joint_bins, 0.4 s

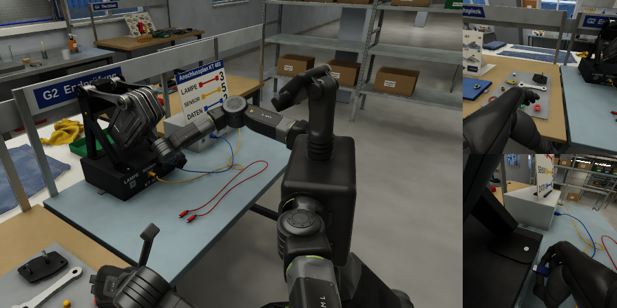R joints 104 20 -115 73 -111 100 -13, 618 -245 40, 43 -15 -89, -29 -96 2, 3, tips 16 34 106, 18 59 108, 6 45 63, -10 42 57, -22 41 52. L joints 90 107 -75 121 -66 48 -147, 379 371 171, 11 -64 -76, -98 -17 0, 96, tips 15 12 123, 21 -106 124, 4 -106 125, -13 -107 122, -28 -104 102. Torso joints 240. Base. Camera 20 753 757, 27 -82 -50, -95 -31 0

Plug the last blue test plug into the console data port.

129 130 128 134 129 130 132 24 126 111 137 125 146 137 128 127 134 128 127 134 128 127 131 128 128 128 128 128 128 128 255 128 128 128 128 128 128 128 128 128 128 128 128 128 128 128 128 128 128 128
